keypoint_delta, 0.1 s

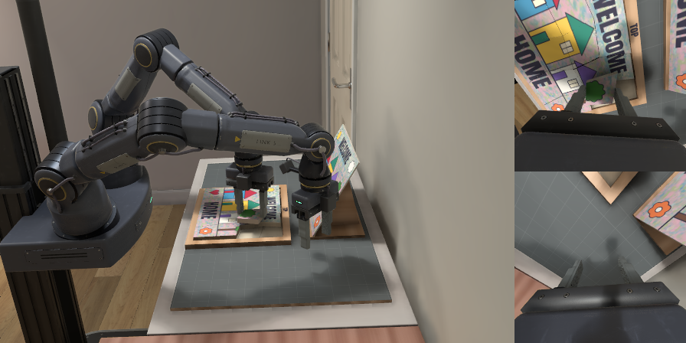R 96 614 1049, 0 100 0, 68 0 73, 67. L -51 631 1221, -1 100 0, 92 1 -39, 53. Base. Camera 697, -2 39 92, 100 6 0

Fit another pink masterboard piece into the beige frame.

R500500500 L496506470500500513501500487 B500500500
